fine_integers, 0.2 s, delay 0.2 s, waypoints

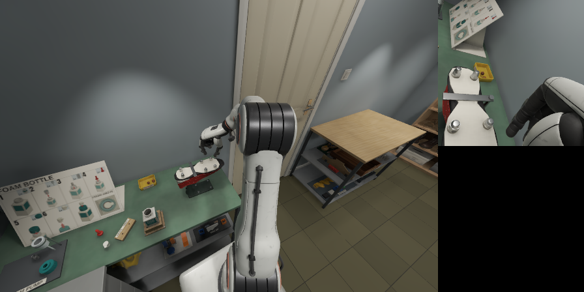R 604 -140 239, 4 4 -100, 68 73 6, 21, tips 21 37 177, 22 96 178, 9 62 106, -14 57 94, -31 55 85. Base. Camera 16 116 835, 67 -36 -65, -47 -88 0
60443,-13958,23945,11349,29101,835,2118,2116,3654,17674,2163,9632,17847,905,6172,10564,-1428,5708,9370,-3067,5539,8488,0,0,0

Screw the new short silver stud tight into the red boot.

60390,-14090,21509,11361,29109,838,1361,2116,4253,17674,2163,9032,17847,878,6200,10539,-1431,5713,9341,-2967,5530,8430,23,-11,-6
